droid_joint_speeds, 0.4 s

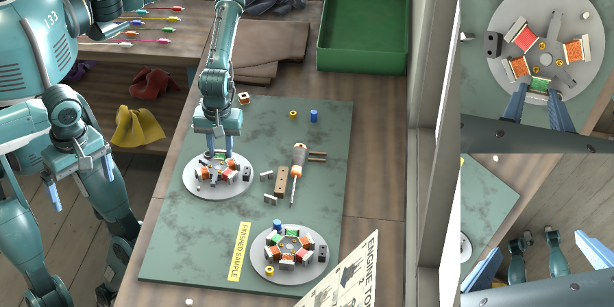R joints 102 31 -92 108 -79 91 -103, 408 -84 256, 0 0 -100, 0 -100 0, 110. L joints 89 75 -120 123 72 -65 2, 328 323 50, 0 1 -100, -77 -63 -1, 31. Torso joints 388. Base. Camera 1441 -525 1301, -58 46 -67, 65 76 -5

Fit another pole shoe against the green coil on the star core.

[0.00, 0.00, 0.00, 0.00, 0.00, 0.00, 0.00, 0.00, -0.03, -0.01, -0.01, -0.02, -0.02, 0.03, 0.01, 1.00, 0.000, 0.000, 0.000, 0.000]
